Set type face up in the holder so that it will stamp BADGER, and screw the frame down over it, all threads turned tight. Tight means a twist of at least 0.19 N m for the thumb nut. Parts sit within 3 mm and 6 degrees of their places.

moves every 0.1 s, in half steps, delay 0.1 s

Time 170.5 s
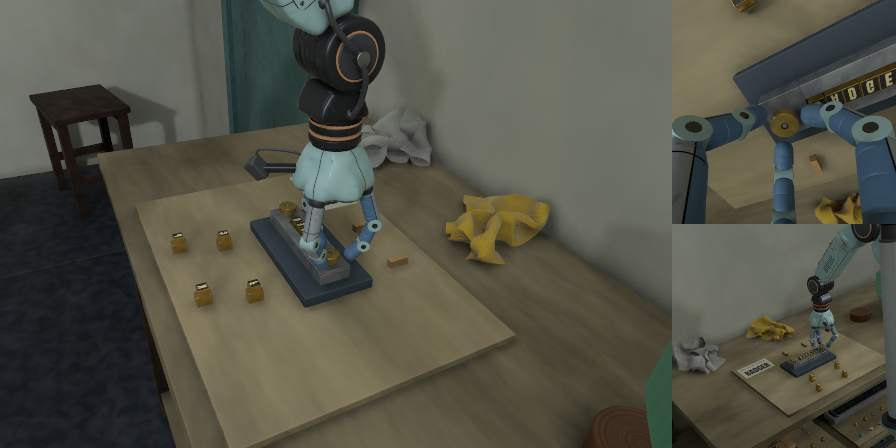C532 R502593388500600500527500596033t500475646i522512646m479512647e452466358

R500500500497390501500
R499502502498388499500
R500506500500390500500
R500508500500398500500
R500506500498436499500
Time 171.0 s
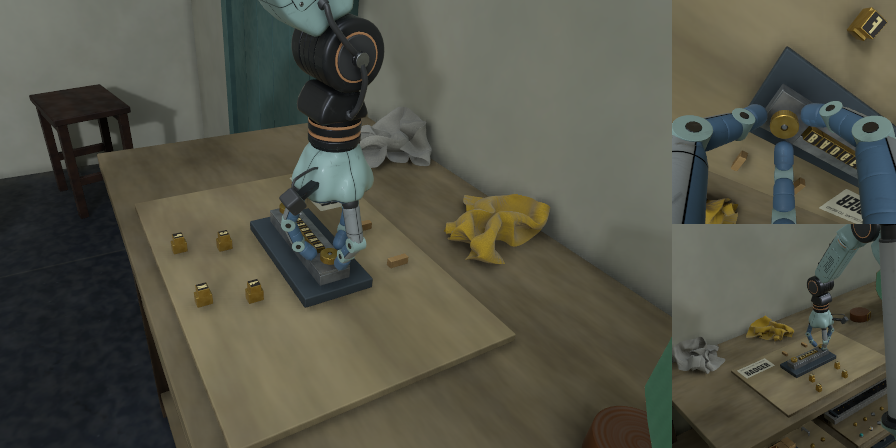C532 R502594388500600500431500573033t500475646i522512646m479512647e452467359

R500502500498476499500
hold
hold
Rt500504500i496498500m505497499
R500498500m505497499
Rt500504500m505497500
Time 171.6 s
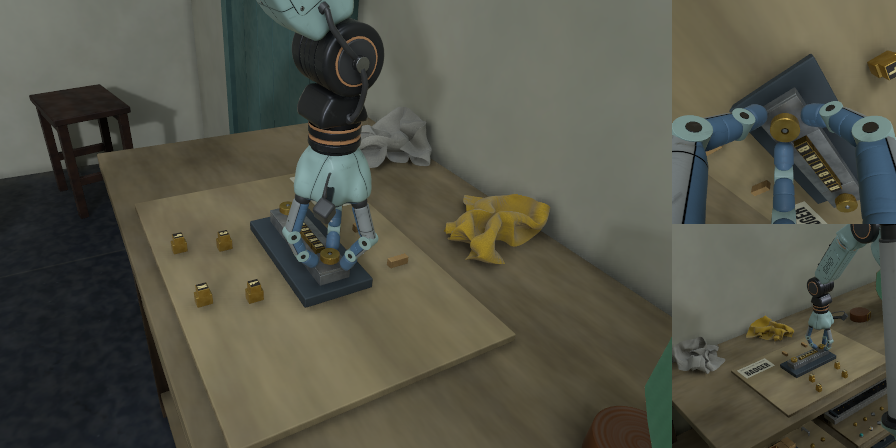C532 R502595388500600500419500558030t500477646i520511646m480511647e452467359

Rt500504500i496498500
Rt500503499i496498498m504498498
Rt500506497i491495496m509495495
Rt500506497i491495495m509495495
Rt500507497i490494495m510494495
Rt500508497i489493494m512494494
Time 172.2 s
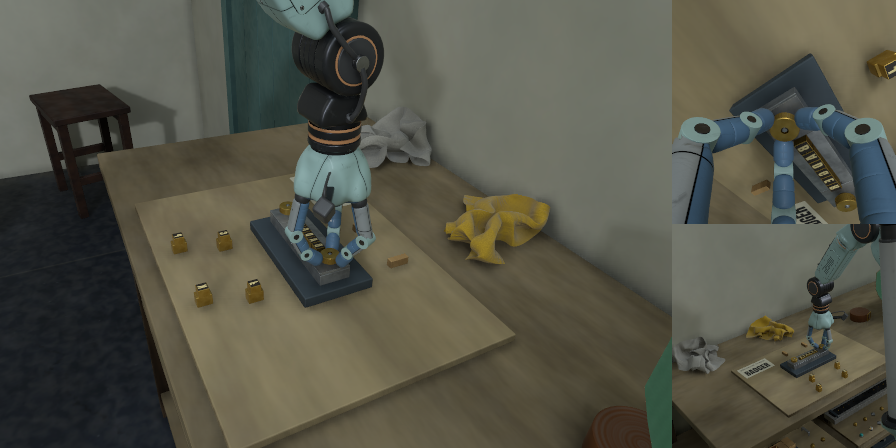C532 R501595388500600500419500558020t500482645i516509645m484509646e452467359

Ri488493494
R500500500500524500500
R500500500502568501500
R500498500502600501500
R500498500502612501500t500506497i490496495m509494495
